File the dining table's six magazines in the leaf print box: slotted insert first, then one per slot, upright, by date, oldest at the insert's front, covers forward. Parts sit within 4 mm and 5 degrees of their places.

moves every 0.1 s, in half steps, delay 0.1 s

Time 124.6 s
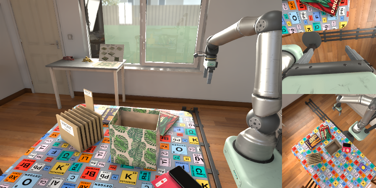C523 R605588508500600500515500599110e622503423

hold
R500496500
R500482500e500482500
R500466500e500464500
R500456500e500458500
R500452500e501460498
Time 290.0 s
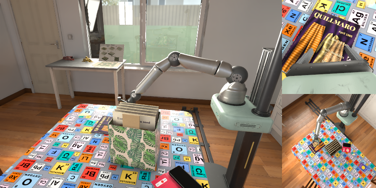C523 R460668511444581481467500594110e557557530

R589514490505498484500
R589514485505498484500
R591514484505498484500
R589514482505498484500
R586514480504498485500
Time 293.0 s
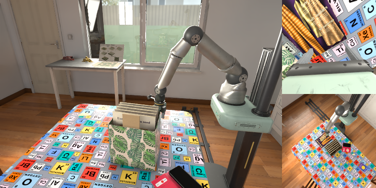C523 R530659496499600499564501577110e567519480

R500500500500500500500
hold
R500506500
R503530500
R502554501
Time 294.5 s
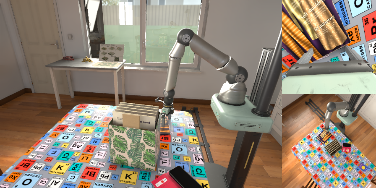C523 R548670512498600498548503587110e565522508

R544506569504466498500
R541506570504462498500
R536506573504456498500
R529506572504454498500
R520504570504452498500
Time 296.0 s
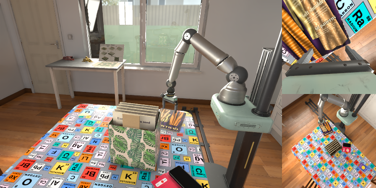C523 R559670556502600498431503572110e582525547

R480506512503450503500
R479506506503450503500
R479506501502450504500e494508501
R480506496502452504500
R481504492502452504500
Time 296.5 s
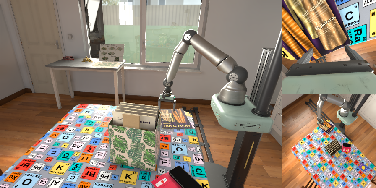C523 R554670559502600499406503534110e582527549

R482504488502450504500
R485506483500450503500
R489506478500450503500
R492504475499450504500
R496504471499452504500
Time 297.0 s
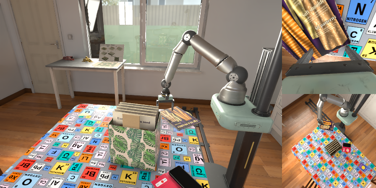C523 R550670555503600500401503489110e581527549

R498506470499452504500
R501506467500454503500
R504506467499456502500
R506506471497464503500
R504504480497474503500
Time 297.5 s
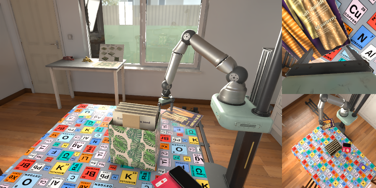C523 R550670546502600501415503448110e580526546

R502506488497484503500
hold
hold
hold
R500484500
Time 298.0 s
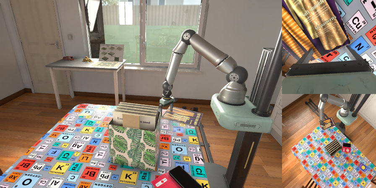C523 R551670544502600501422502438110e579526544

R500464500
R502454501
R501458498
R498474499500500500500
R500492500
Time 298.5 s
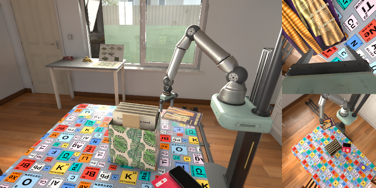C523 R551661544501600501422501437110e586519545

hold
hold
R500500500 B500501500
B500510500
B500525500
B500538500
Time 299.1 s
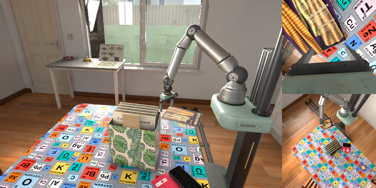C523 R551660543501600500422501437110e586518544

B500542500
B500536500
B500522500
hold
hold
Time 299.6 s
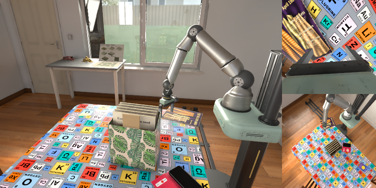C523 R547660523501600501422501437110e583518525

hold
hold
hold
R521494525502502504500
R544488554502504507500
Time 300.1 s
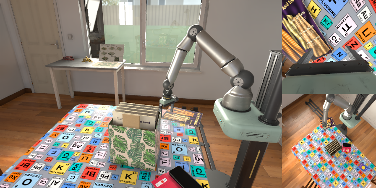C523 R548660524501600501422501437110e583518526

R558484571501506511500
R566486577501508514500
R571488581504510514500
R572490582506510515500
R575492579505510517500
